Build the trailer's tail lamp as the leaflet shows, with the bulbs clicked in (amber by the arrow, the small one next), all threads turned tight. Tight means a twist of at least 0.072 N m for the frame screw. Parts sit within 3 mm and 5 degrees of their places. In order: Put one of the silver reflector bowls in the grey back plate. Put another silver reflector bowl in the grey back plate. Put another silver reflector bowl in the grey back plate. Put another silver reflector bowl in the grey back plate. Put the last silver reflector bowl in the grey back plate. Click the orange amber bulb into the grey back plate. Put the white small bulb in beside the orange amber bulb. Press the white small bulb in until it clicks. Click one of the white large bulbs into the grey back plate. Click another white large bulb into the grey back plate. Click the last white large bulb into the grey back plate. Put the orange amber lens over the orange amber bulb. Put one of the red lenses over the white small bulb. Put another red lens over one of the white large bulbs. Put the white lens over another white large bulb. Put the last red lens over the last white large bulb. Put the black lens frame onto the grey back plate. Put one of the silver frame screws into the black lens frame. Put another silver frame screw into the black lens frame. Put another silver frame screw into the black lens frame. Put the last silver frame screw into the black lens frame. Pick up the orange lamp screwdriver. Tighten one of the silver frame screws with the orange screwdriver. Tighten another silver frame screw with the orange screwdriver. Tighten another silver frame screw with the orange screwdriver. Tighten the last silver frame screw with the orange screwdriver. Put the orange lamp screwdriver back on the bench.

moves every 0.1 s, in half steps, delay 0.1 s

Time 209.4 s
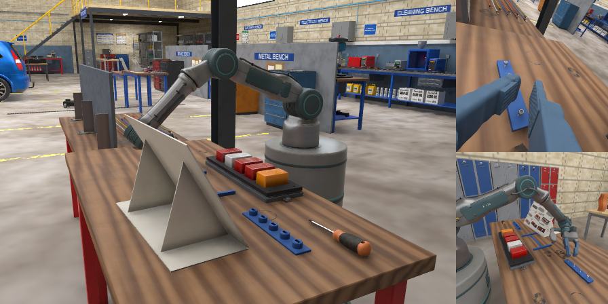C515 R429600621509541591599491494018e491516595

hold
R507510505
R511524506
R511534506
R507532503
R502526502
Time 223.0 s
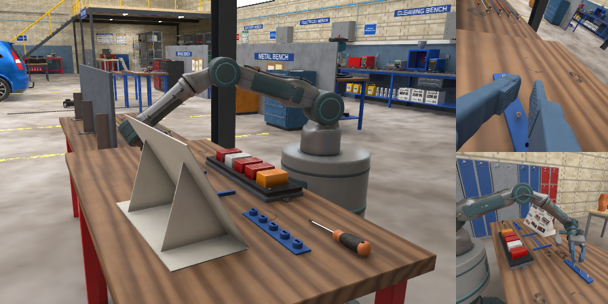C515 R426600631517541590599491485018e494523589

hold
hold
R504516497
R503536495
R503542495
R499528496
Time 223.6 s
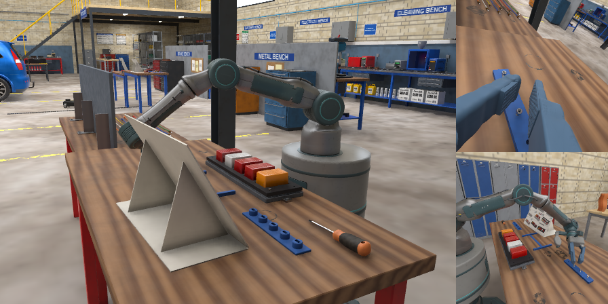C515 R427605631517541590598491485018e493527588

R502514500
hold
hold
hold
hold
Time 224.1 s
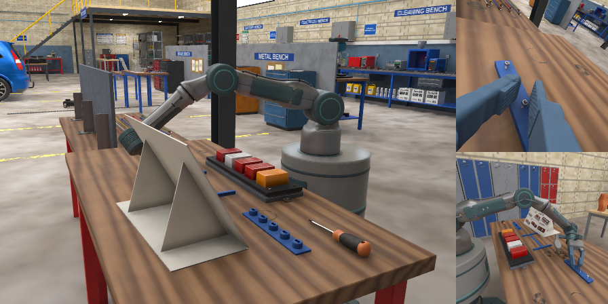C515 R426608630517541590599491485018e493529588

R502496500500500500490
hold
hold
hold
R504482499
R504456497500500500497
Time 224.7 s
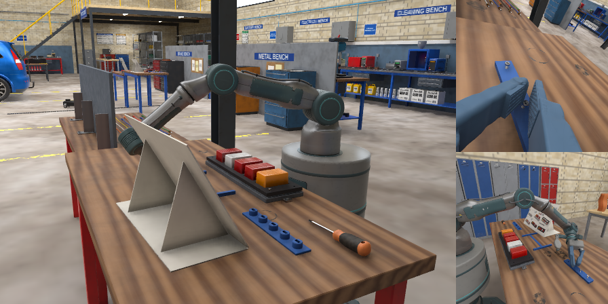C515 R426608630517541590598491485007e493528588

R511426492500498500500
R527404481498494500500
R555408459498492498500
R588434436498490498500
R607468420498490498500
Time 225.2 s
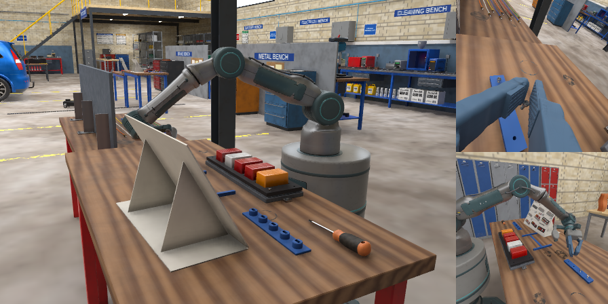C515 R433590625513542590599490490007e503506585

R616486414498490498500
R616494413497490496500
R617498412499488496500
R618498414499488496500
R618500414497488496500
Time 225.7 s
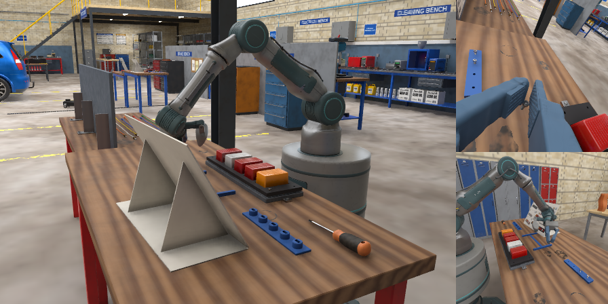C515 R458587606504543590599489501007e517492575

R616500414497488496500
R616500414500488498500
R616498414500488498500
R616498414499488496500
R616498414499488496500
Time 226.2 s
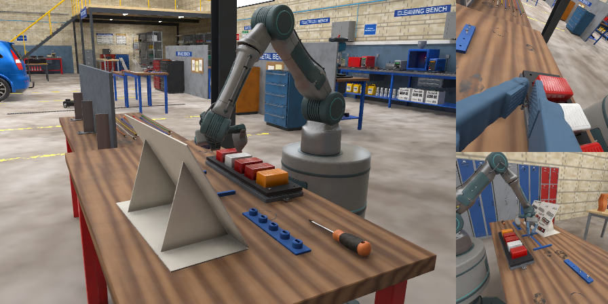C515 R487587584493543590598488513007e535483562

R616500414501488496500
R616500414502488498500
R616500414502488498500
R616500414502488498500
R616500416503490495500
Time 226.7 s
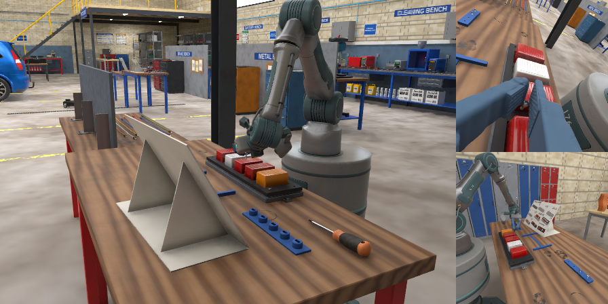C515 R516587562482542589596486526007e554480550

R614504417503492495500
R611506420502492498500
R597518430502492498500
R574532449502494498500
R545544469
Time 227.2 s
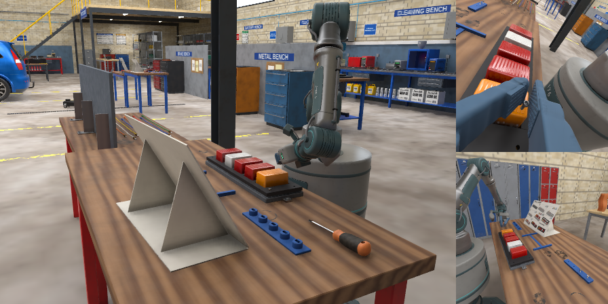C515 R543588542474541588592483535007e572485538

R520546488
R506536499
hold
hold
R500498502
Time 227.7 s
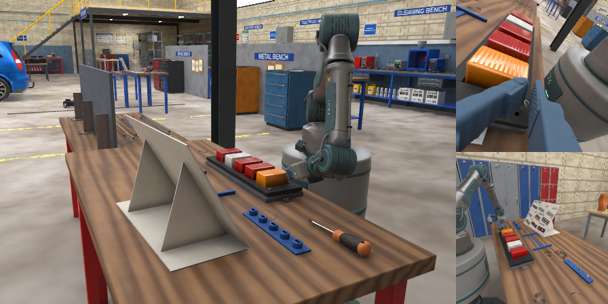C515 R549597538474540588592482535007e575492531

hold
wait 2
R499498504
R499498506
hold
R501498504
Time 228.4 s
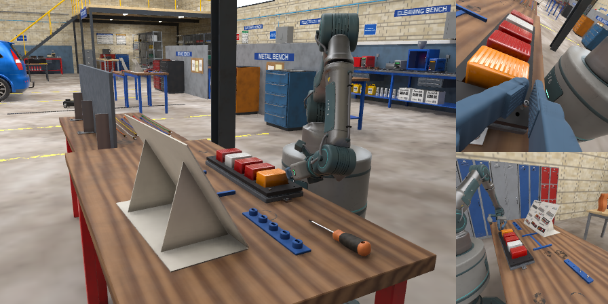C515 R548598538474540588592482535007e575492531

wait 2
R500500500
R500504498
R501506496
R501506496
R502506498500498500500
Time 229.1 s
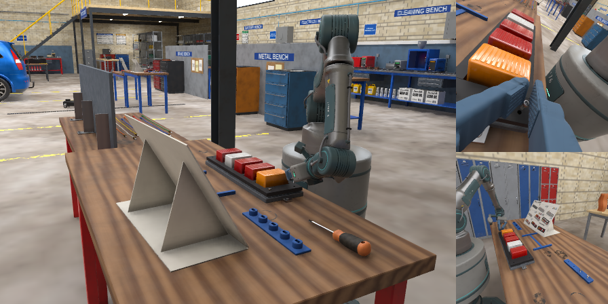C515 R548599537474540588592482535007e575493530

R500506500
R501506504
R501506506
R501506506
R500504502
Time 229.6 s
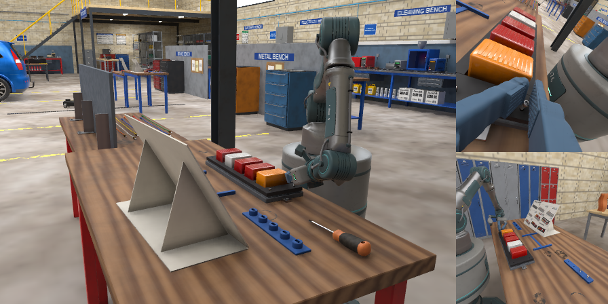C515 R548601537473540588592482536007e575494529

R500504502
R500504502
hold
R502500502
hold
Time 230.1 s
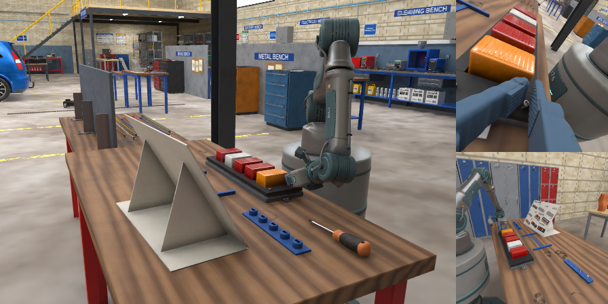C515 R548602537473540588592482536007e575495528

hold
hold
R500498502500500500511
hold
hold
hold
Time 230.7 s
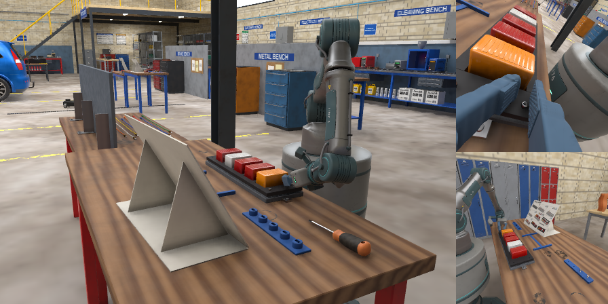C515 R549602537473540588592482536018e575496528

R501488504
R503464504498502502500
R496440511491506506500
R476424525479516516500
R448428545465526527500
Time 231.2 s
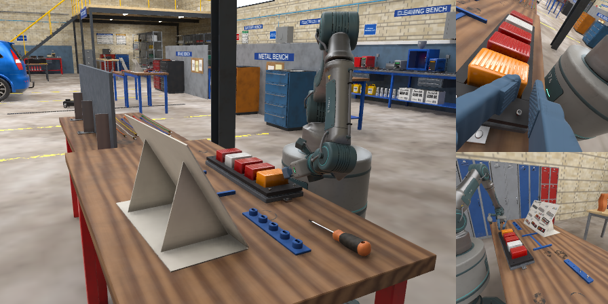C515 R547593538475544586594489532018e574486536

R419454567455536533500
R403480580452542536500
R394496586451548540500
R396500583449556540500
R396502583449560540500
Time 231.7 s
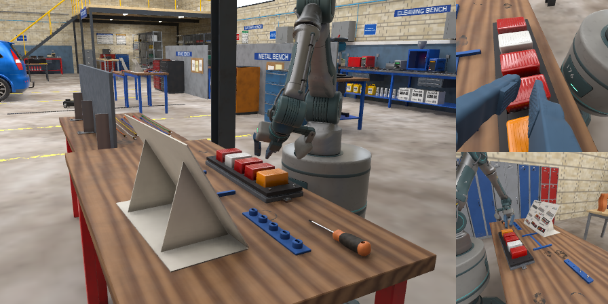C515 R526587555486568572597523497018e565471558

R399502581448564538500
R403502576450568536500
R404500573449572532500
R406502571450574528500
R407500569452574526500
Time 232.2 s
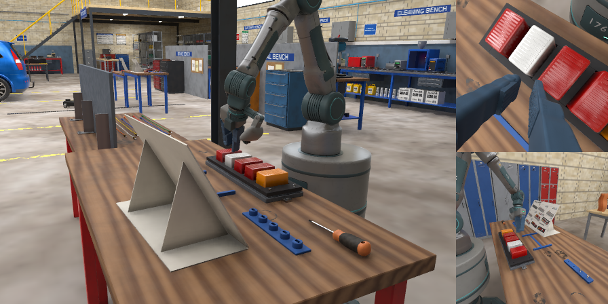C515 R502588574497591541566533432018e558462584

R409500566455576521500
R409500566454578517500
R409500566456578513500
R411498566455578509500
R411498564454578505500
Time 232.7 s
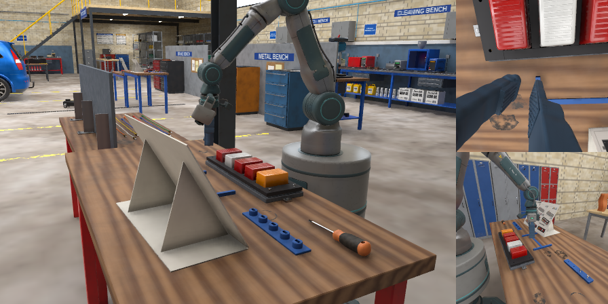C515 R479589591498600503502503400018e551461600

R411498564451578499500
R411498566450578495500
R409496566449576491500
R407496567449574487500
R405496567446570482500
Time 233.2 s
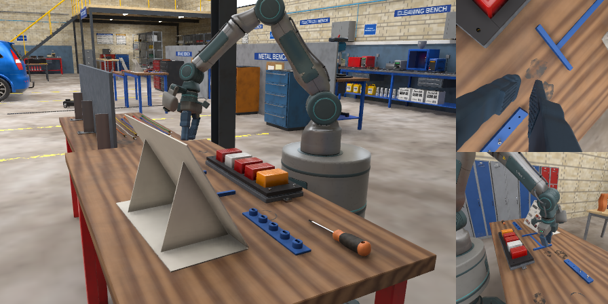C515 R455588607491593464439466429018e537468616

R403494570443568478500
R400494572440564475500
R396494575440560473500
R395500577439556471500
R397506577441548471500
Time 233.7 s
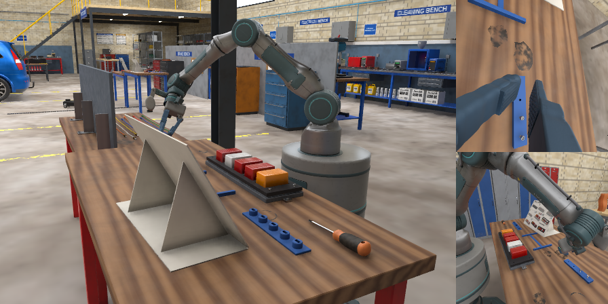C515 R429587626479569430407464494018e518488638

R411520566446540474500
R439542544455530480500
R467554521464520484500
R488550502478512490500
R497536496487508494500
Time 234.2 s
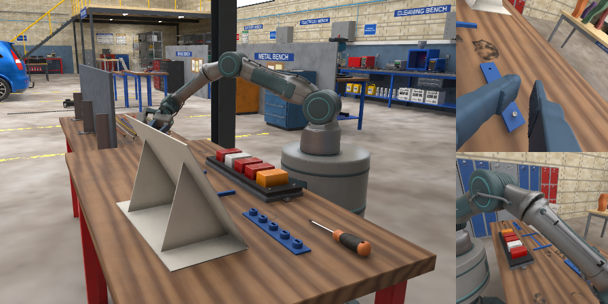C515 R412597639469542415405490530018e504522655

R504516497
R504506499
hold
R504498497
hold
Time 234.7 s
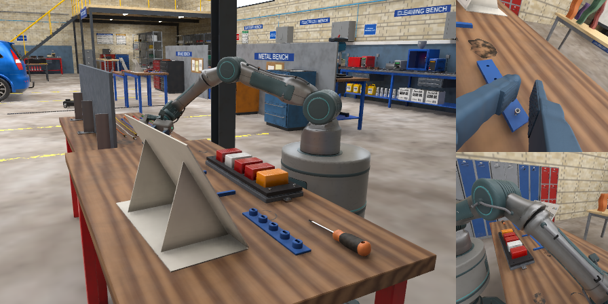C515 R412600639467541415406492532018e504523655

R504498497
R504514497
R505532495
R505538495
R506530497
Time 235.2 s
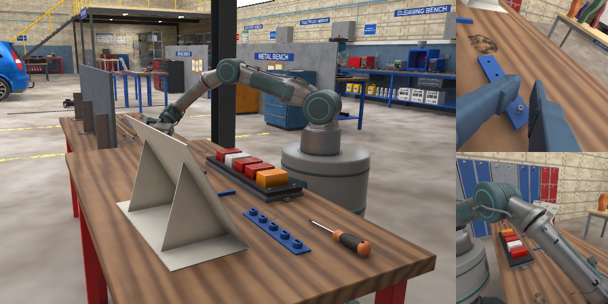C515 R412604639468541415406492532018e503525655

R506516499
hold
hold
hold
hold
hold
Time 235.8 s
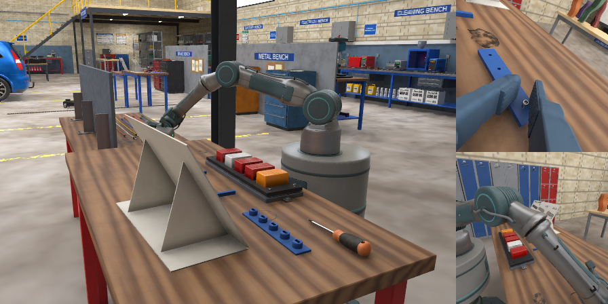C515 R413608639468541415406492532018e503528656

hold
R503496495
R505496495
hold
hold
hold
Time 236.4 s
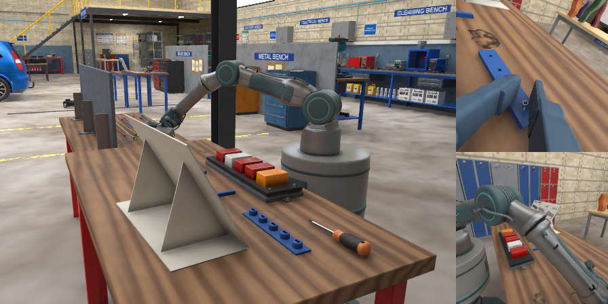C515 R413608638468541415406492532018e503527656

R502496500500500502489
hold
hold
hold
R504488499
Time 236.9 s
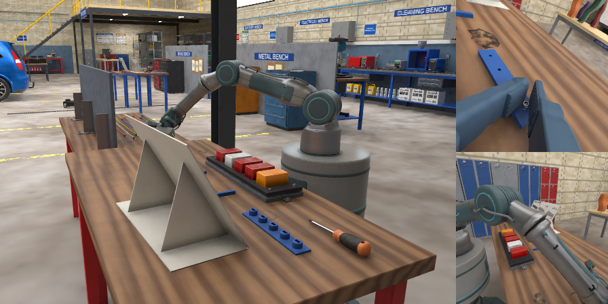C515 R413608638467540415406491532007e503527656

R504464499
R508436498500498500500
R524410495502494500500
R551408490502492502500
R555436489
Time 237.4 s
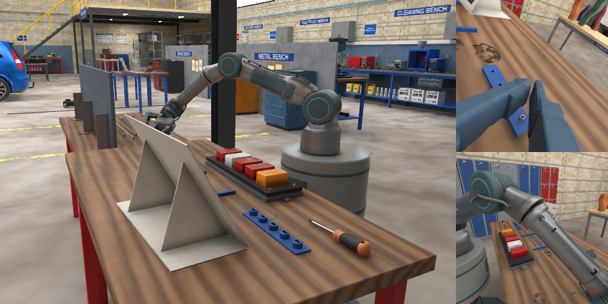C515 R417592637469541414405490529004e507514654

hold
hold
hold
R492484502500502500517
R478476504
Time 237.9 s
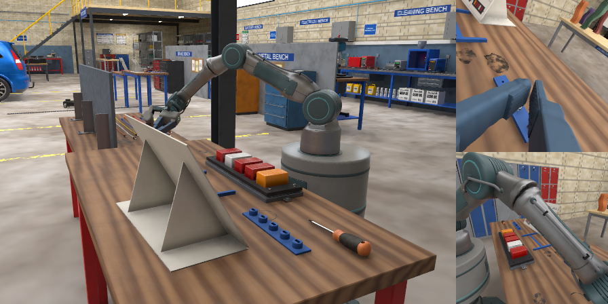C515 R420589637470541414405490529004e509510653

R461494508500502500500
R454526507498502498500
R468548504498504498500
R488550502498504500500
R502542500
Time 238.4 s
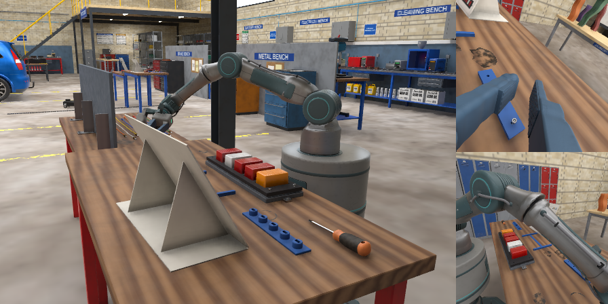C515 R412594638469541414405492531021e505519654

R504532501
R502516500500502500500
hold
hold
R504496499
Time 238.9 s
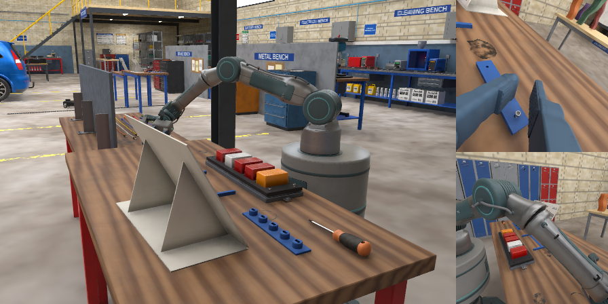C515 R412600638468540414406491532021e504523655

hold
R502504502
R502516502
R503526504
R502526502
R504520499
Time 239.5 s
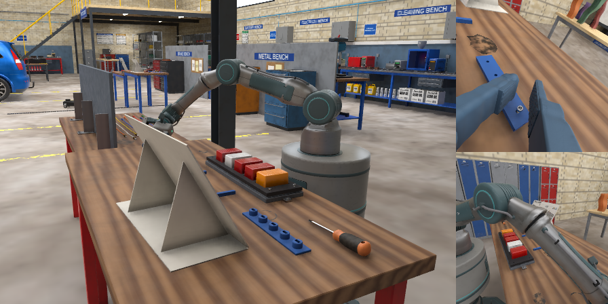C515 R412605639468540414406492532021e503527656

R504514497
R504508497
R504504499
R506500499
hold
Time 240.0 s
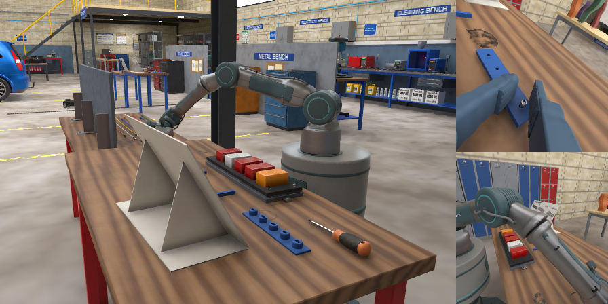C515 R412608639468540414406491532021e502529656

R504498499
hold
hold
R502496500500500500486
hold
hold
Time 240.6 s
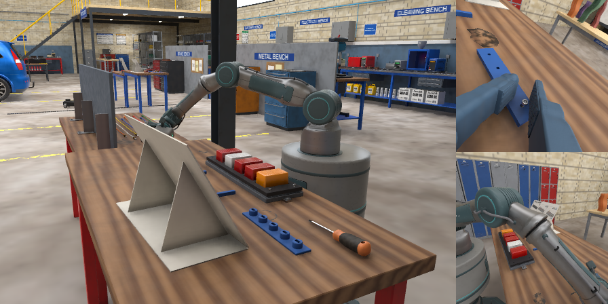C515 R412608639468540414406492532021e502529656

hold
R504492499
R504472499
R506444499500498502500
R519416494502496502500
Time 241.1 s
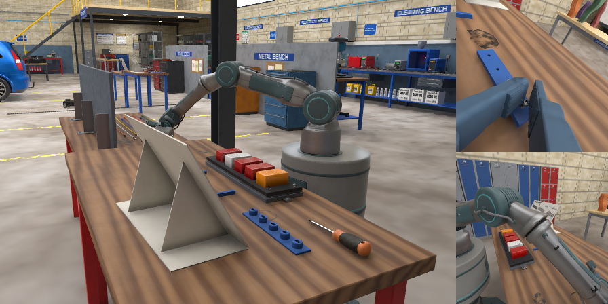C515 R412605639468540414406492532007e503525655

R543404490502494502500
R581422484502492502500
R614452480501490504500
R634478474501488504500
R639488473500488502500
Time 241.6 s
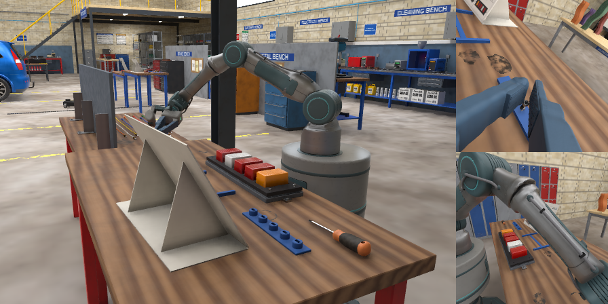C515 R429588635471541413404488527007e515501653

R641494473500486502500
R641496473500486502500
R639498473500484502500
R639500473500484502500
R639500473500486502500
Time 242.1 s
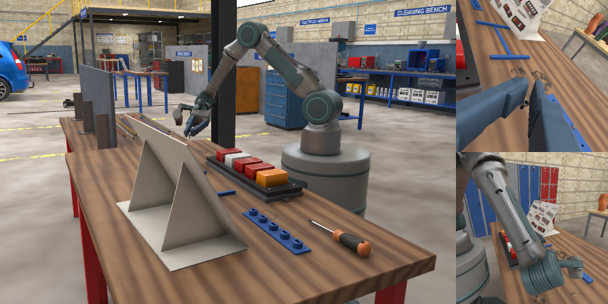C515 R464587629478541411403486517007e528486652

R639500473500486502500
R636504474500488502500
R626510478500488502500
R600526481498490502500
R567540487
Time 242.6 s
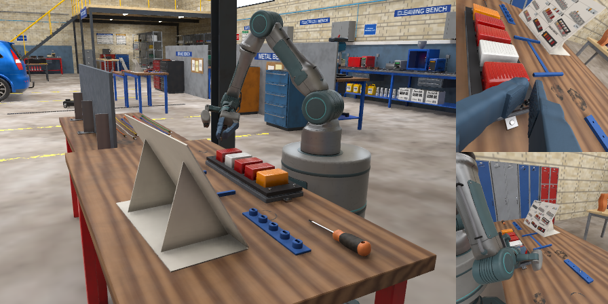C515 R493588623484540410402483510007e538479652

R535546493500494500500
R514540497
R506524499
hold
hold
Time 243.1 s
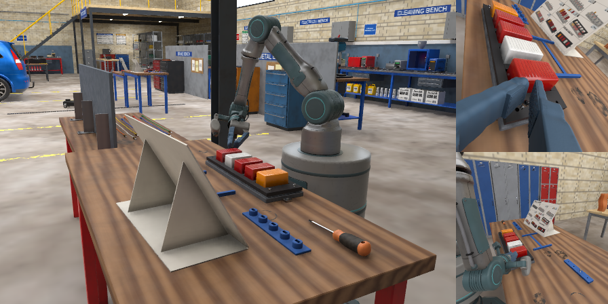C515 R502598621487540409402482506007e535483657

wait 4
R502498500
hold
hold
R504500499
R506504497
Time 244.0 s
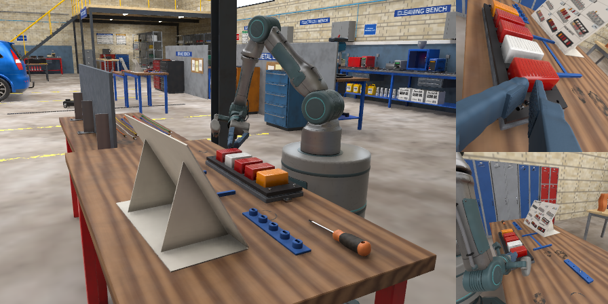C515 R502598621487540409402482506007e535483657

R505508495
R505508495
R504508497
R502506498
R500506498
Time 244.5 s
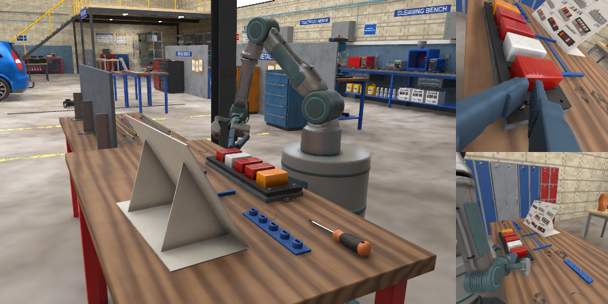C515 R503600620487540409402482506007e534485658

R502504498
R504504497
R504504499
R502504500
hold
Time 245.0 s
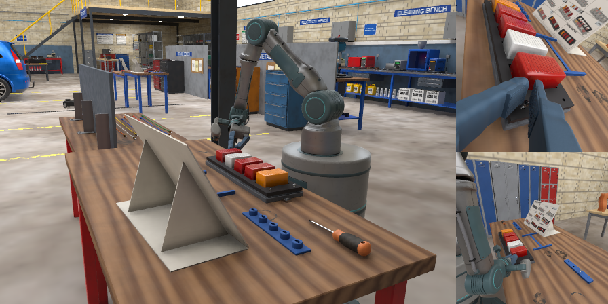C515 R502602620487540409402482506007e533486659

hold
hold
R504498499500500500511
hold
hold
hold
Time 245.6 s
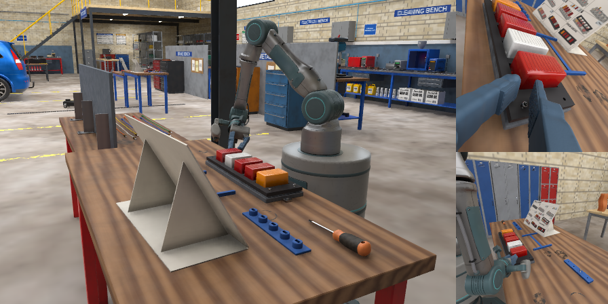C515 R502602620487540409402482506018e533486659

R500486500
R498464500
R482444501500502500500
R450438504500506498500
R412448509502510498500
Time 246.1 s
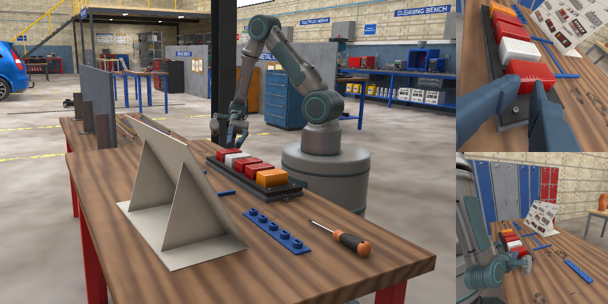C515 R500595621486540410402483507018e536482656

R382468513502514498500
R366486514500516498500
R360494515499518496500
R358496515499518496500
R360498515500520498500
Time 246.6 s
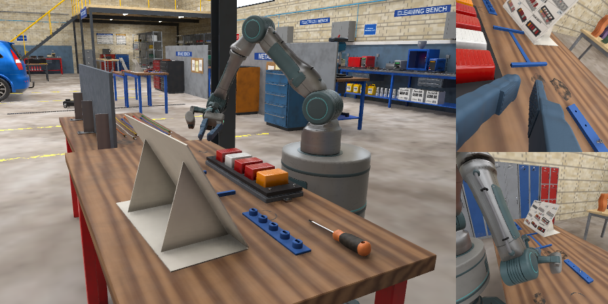C515 R468589624478542412403487518018e529484650

R361500517498520498500
R361500517498520498500
R363502516498520498500
R366506514498518498500
R383514514498516498500
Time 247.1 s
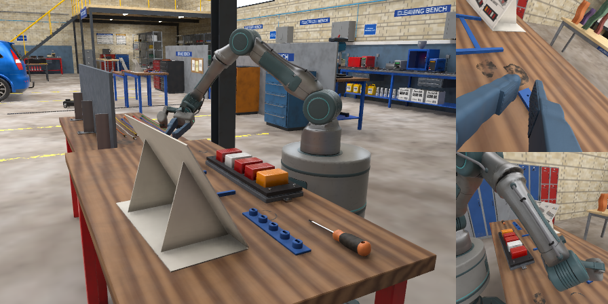C515 R430590628466541415406490533018e514499649

R409530512498514500500
R442540507498512500500
R474542503
R494534503
hold
